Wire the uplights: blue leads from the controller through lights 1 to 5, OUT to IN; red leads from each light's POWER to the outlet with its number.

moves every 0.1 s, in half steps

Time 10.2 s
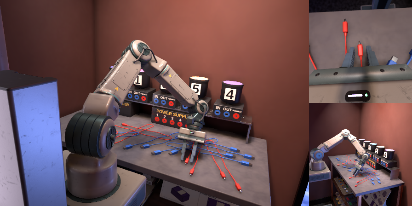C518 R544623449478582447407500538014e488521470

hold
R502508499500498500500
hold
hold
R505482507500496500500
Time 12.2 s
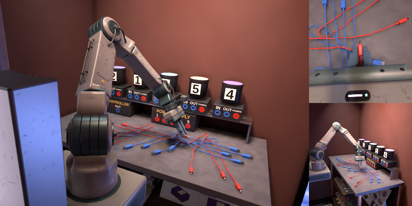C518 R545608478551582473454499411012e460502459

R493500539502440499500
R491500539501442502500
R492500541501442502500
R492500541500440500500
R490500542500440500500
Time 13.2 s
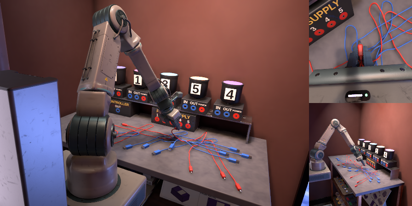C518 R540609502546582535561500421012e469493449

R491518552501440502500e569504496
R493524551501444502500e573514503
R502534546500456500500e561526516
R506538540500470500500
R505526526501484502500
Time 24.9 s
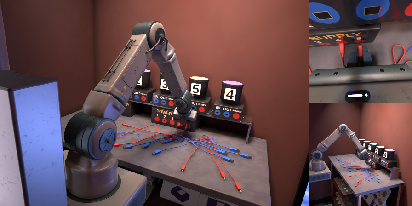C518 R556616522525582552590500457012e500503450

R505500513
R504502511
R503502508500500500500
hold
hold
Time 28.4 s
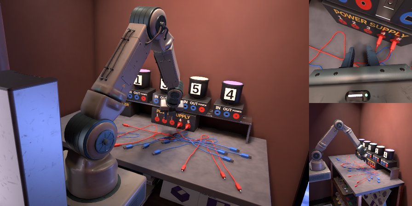C518 R529604521496582557600500507030e499492436

R421506516501446502500
R423508515500444500500
R422508513500444500500
R424508513501446502500
R421508512501446502500
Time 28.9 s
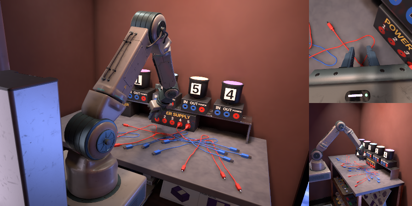C518 R507606525468582548583500556030e499496441

R420508514500446500500e501520527
R416508515500448500500
R414510514500452500500
R410510516501456502500
R418510515501466502500
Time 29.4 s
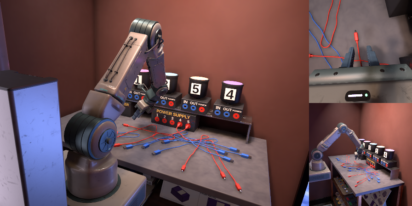C518 R484609529450582529550500587030e497501449

R433508514500480500500
R454504508500490500500
R479500506
hold
hold
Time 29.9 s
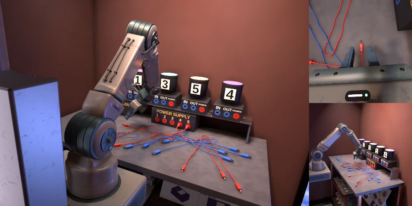C518 R476610531448582525544500590030e493503453

hold
R491526505500502500500
R484552510500504500500e511528524
R484560510e516534526
R491550505
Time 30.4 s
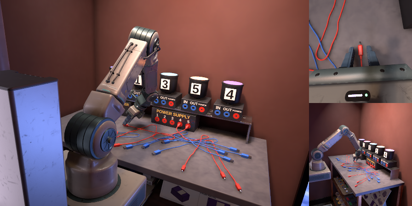C518 R473620533449582526545500589030e495508457

R496532501
R498514501
R500506500
hold
R500506500500500500471
hold
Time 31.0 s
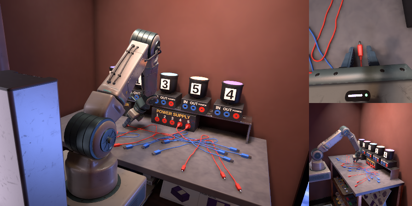C518 R473622533449582527545499589030e496510459

hold
hold
hold
hold
R500506500497500499500
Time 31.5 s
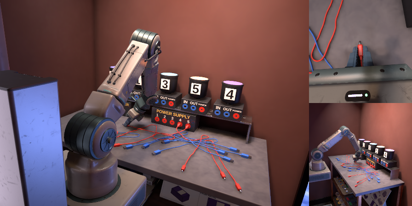C518 R473622533449582527545499589012e496510459

hold
hold
R508484497498502501500
R516460492498504501500
R535438485500512500500
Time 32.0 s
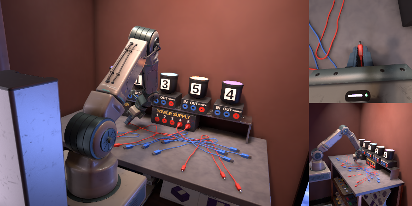C518 R475617532449582527548500588012e495507457

R556432480500522500500
R575442473500532500500e509452442
R585454469500540500500e512458440
R588468468500544500500e508464446
R589478470500548500500e504470454
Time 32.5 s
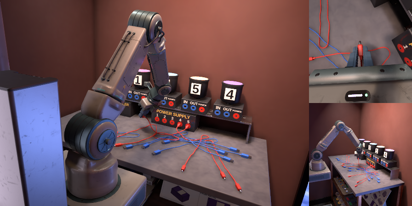C518 R497604524462582543575500566012e496495442

R588482472499550498500e504474458
R587482471499550498500
R585482469500550500500
R583484472500550500500
R585484471500550500500
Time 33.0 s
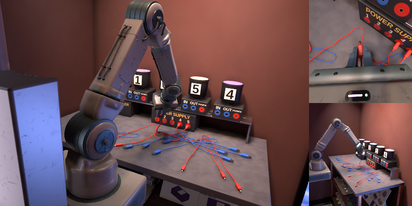C518 R520599516486582556597500524012e496489431

R586484469499550498500
R588482466499550498500
R588482466498550501500
R591482465498548501500
R598482465499544498500
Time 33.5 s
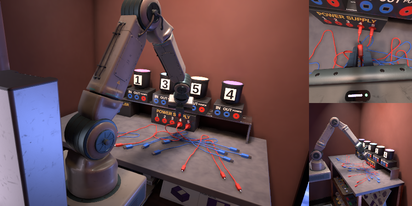C518 R545594506513582556597500477012e494486427

R599480468499538498500e506502498
R595482480500532500500
R575488502500522500500
R551494522499512498500
R526496518
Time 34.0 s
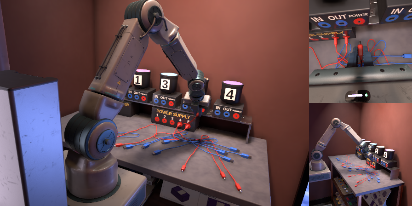C518 R565590505525582552590500457012e496488431

hold
hold
R500500500
R501500504
R508494516
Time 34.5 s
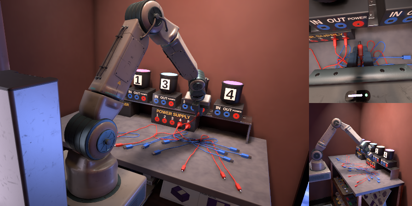C518 R566590506525582552590500457012e496489432

R515490531
R517494536
R516498532
R513498525500500500500
R510498522
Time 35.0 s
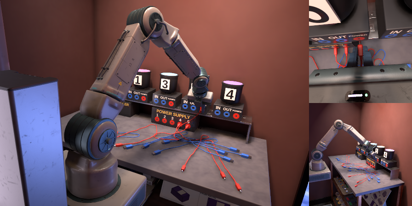C518 R570589514525582552590500457012e497493438

R509500518
R507500512
hold
R506500506
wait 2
R507500512
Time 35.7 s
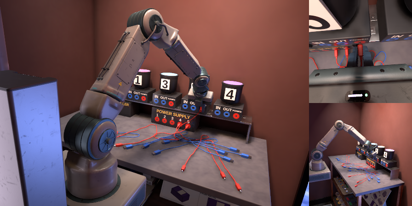C518 R570589516524582552591500457012e497495441

R509500518503502497500
R509502520507502495500
R512502521
R511500519502500499500
R509500518496500501500
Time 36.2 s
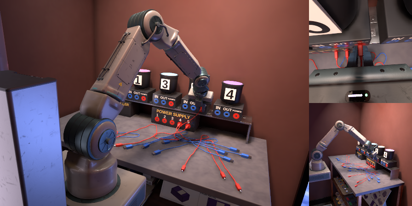C518 R571589517524582552590501457012e498495442

R508500516496500501500
R508500516
hold
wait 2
R505500509505500496500
R501500504
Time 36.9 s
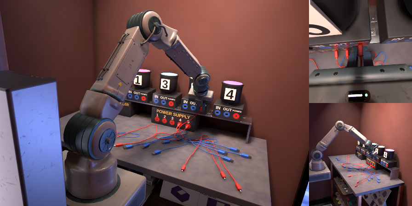C518 R571589517524583550590501457012e497496443

R500500500
R501500496
hold
hold
R499500498500500500518
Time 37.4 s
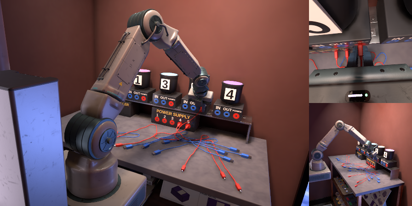C518 R571589517524582552590500457012e497495441

hold
hold
R499500498
R499496496
R493478486500498500500e496484478
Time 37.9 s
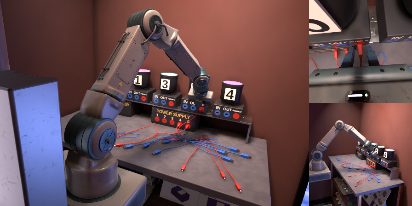C518 R571589516525582552590500457030e497495441

R481460471500492500500
R457454458500480500500
R432462454500464500500
R419484457500452500500
R414504463501446502500
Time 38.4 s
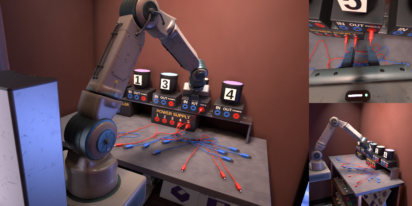C518 R557580506512582556598499480030e492485427

R416518473501442502500
R420526478501440502500
R424526479501440502500
R426526478501442502500
R430524477501442502500
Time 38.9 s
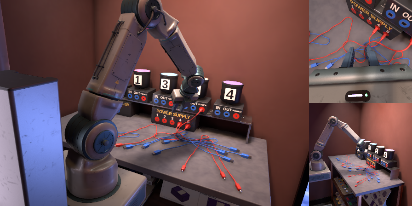C518 R535586500480582554594500535030e495484423

R432524478500440500500
R434524477500440500500
R434524477501442502500
R436522476501442502500
R437522474500440500500e512510515
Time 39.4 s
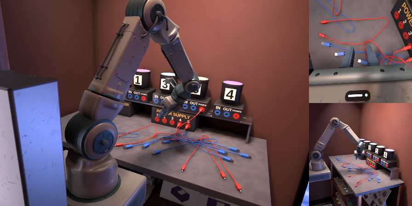C518 R517593494454582535561500579030e497487426

R435524474500440500500e510510516
R437524472500442500500
R434524471498442501500
R432526471498442501500
R430528470500442500500
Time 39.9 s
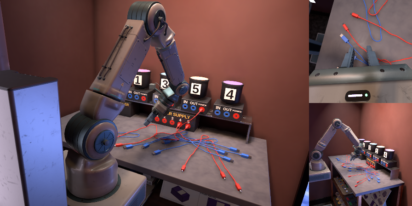C518 R499600486443582505509500600030e498490432

R424530468501444502500
R420532467501450502500
R421532469500456500500
R428528473500468500500
R444522480500482500500
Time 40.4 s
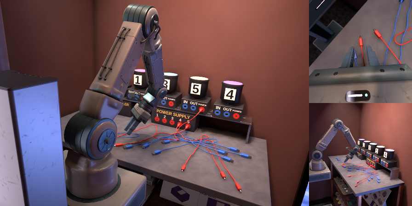C518 R478608478446582480466500594030e493491438

R468512488
hold
R500500500
hold
R500504500
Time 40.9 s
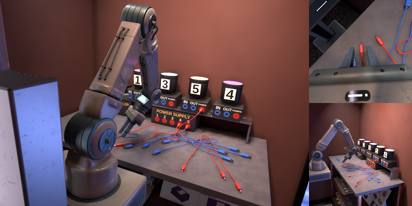C518 R474610477446582479463500593030e491491439

R496526499
R491548499e500524536
R491556499e494528543
R493550498e493526539
R497532499
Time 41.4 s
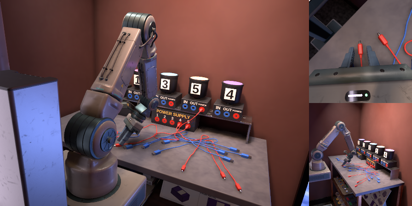C518 R472621477446582479463500593030e491497448

R500514500
R500504500
hold
hold
R500502500499500498470
hold
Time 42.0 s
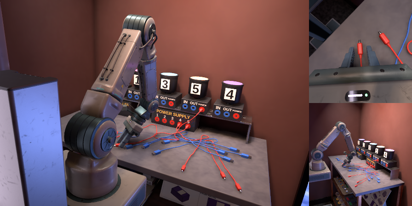C518 R472623477447582479463500593019e491498449

hold
hold
hold
hold
R509478501
R515456507498506501500
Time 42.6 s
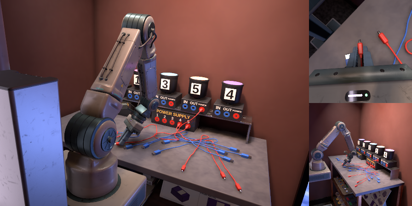C518 R473620477447582479464500593012e491497448

R524446519500524500500
R531448531500542500500
R535460538501550502500
R536474540501554502500
R535486543498556501500
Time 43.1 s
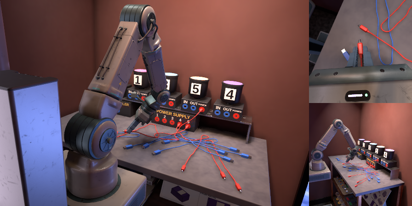C518 R482609486442581503505500600012e491491439

R532492542498556501500
R531494540500556500500
R533496537502556499500
R533498537502556499500
R531500538501556502500
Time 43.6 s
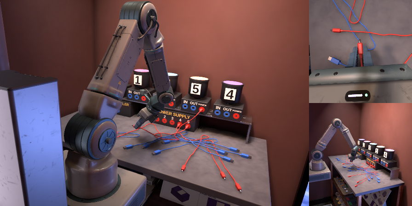C518 R491608497451581532555500583012e491489436

R532500535500556500500
R534498535502556499500
R531498533502556499500
R534500535500556500500
R534502535500556500500e498498494
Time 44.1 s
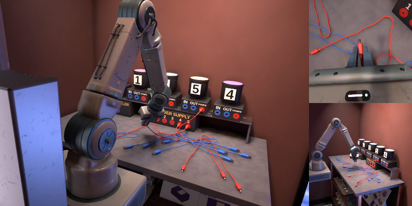C518 R500608506474580553590500543012e490488434

R536502534502556499500
R538502533502556499500
R538504535500554500500
R539508537500554500500
R543512537501556497500
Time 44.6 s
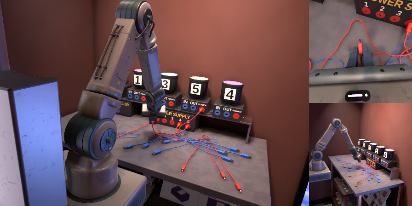C518 R511609515504580560600501492012e488489436

R543518542501556497500
R542524544501552497500
R535532543501538497500
R526534535501524497500
R516522522502512499500
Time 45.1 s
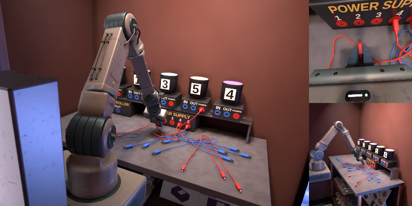C518 R519617526525580555591500458012e476497453

hold
hold
hold
R506498517498500501500
R513494531496500501500
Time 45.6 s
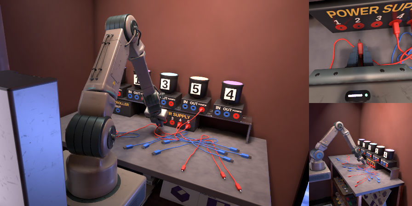C518 R521617528526580554590500457012e476499454

R517494534
R515498531
R512500528
R511500524
R508498516
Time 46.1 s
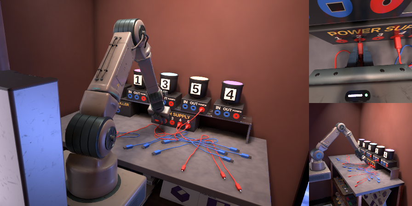C518 R524616536525581553590500457012e483501455

R507500512
hold
hold
R505500513504500499500
R506500517
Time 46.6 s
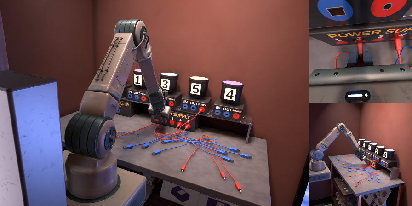C518 R524616537525581553590500457012e484502456

R507502521506500498500
R507502519506500498500
R509502518502500499500
R509500518497500503500
hold
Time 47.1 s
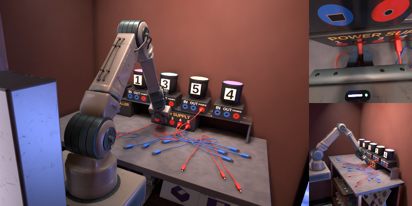C518 R525616537524582551590500457012e486502455

R509500518502500499500
hold
hold
R504500511506500498500
R501500504
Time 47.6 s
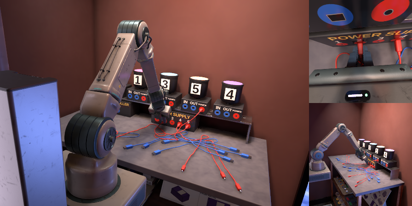C518 R525616537525582552590500457012e486502455

R499500498506500498500
R499500496
hold
hold
R497500497500500500518
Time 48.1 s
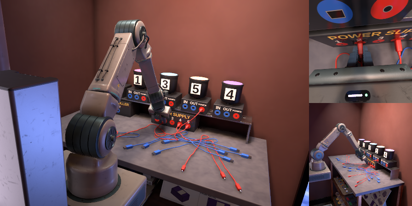C518 R525616537525580554590500457013e483502456

hold
hold
hold
R497488492
R488468479500498500500
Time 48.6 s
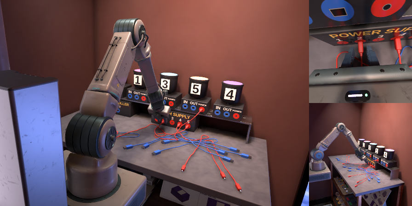C518 R524615536525580554590500457030e483501455

R466450472500494500500
R440444475498488501500
R411454490498482501500
R390476512500474500500
R377496530500468500500
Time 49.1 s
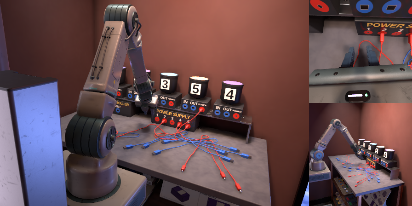C518 R501604534516580557596500473030e477491445

R379506535498466501500
R381506535498464501500
R381508535500460500500
R381508537500458500500
R383506534498458501500
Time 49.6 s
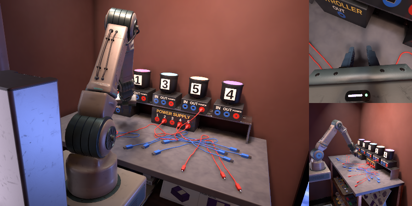C518 R468606544495581558600499509030e476494449

R384504533501458502500
R383506534501458502500e541542538
R381508535500460500500e540552545
R383506534500462500500e528558549
R380506533500464500500e513562553
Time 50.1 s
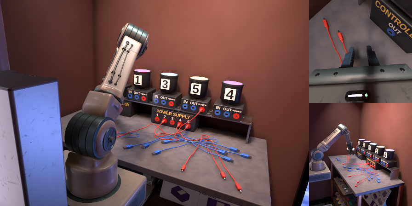C518 R436608554474582551589499546030e485506460

R380506533500466500500e497566556
R383508534500470500500e481566554
R388508532501476502500e466564548
R401506527501482502500e459552538
R423504522500490500500e457538528
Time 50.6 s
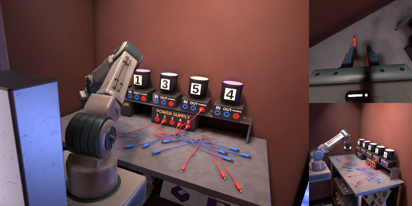C518 R407610562463582543576500565030e479523474

R450502514500496500500e468524518
R479500506e486510507
Re496500501
hold
R500500500
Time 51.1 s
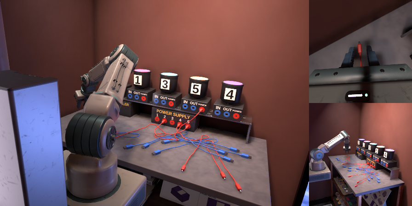C518 R402610564462582543575500566030e475526476

R497514503
R491538505500498500500
R488554507
R491556505
R494542502
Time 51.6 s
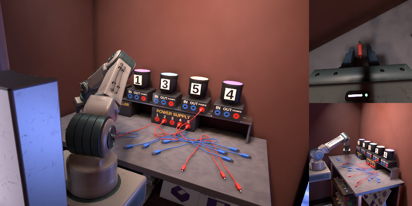C518 R400621565462582543575500566030e472533479

R498522501
R500510500
hold
hold
hold
R502506499500500500470
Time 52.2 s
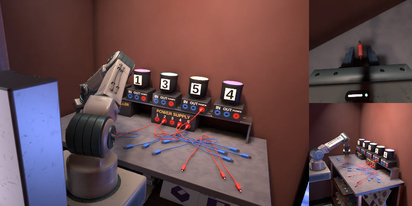C518 R400622565462582543575500566029e471534480

hold
hold
hold
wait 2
R507482495
R517456488500502500500
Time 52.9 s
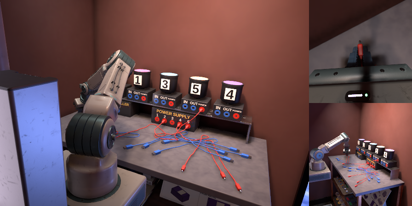C518 R401620564462582543575500566012e472532479

R539436477500508500500
R565436468498514501500
R588454462498522501500
R605476460500528500500
R611490460499532498500
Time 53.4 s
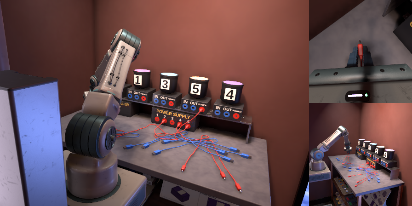C518 R423608555471581550586500550012e478512466

R613498459497536499500
R613500459497538499500
R612500462499540498500
R612500462499542498500
R611500460500542500500
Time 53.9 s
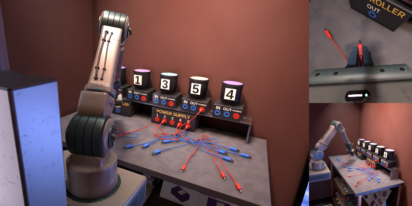C518 R453608544491582557599500515012e469496453

R611498460500542500500
R612498462499542498500
R612498462499540498500
R613500459499538498500
R615502458499536498500
